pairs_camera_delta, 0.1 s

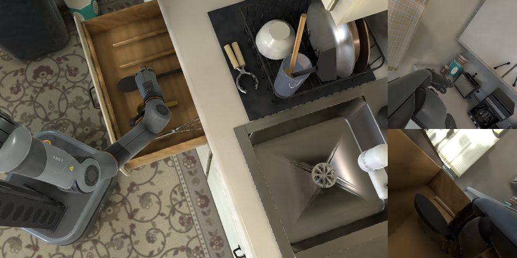R -170 -172 1472, -2 -23 97, -34 -91 -23, 7, tips 17 34 123, 24 57 125, 6 59 124, -13 57 121. L -447 -542 998, 93 24 29, -13 92 -36, 96, tips 17 13 122, 29 -106 124, 6 -107 125, -18 -107 121. Camera 1407, 0 -25 -97

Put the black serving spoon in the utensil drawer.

R: position x=+0 y=+1 z=+4 rotation rx=-0.1 ry=+0.0 rz=+0.1 grip=-7 thumb thumb_x=+0 thumb_y=+12 thumb_z=-4 index index_x=+0 index_y=-6 index_z=-2 middle middle_x=+0 middle_y=-2 middle_z=-1 ring ring_x=+0 ring_y=-2 ring_z=+0 | L: position x=+0 y=+0 z=+0
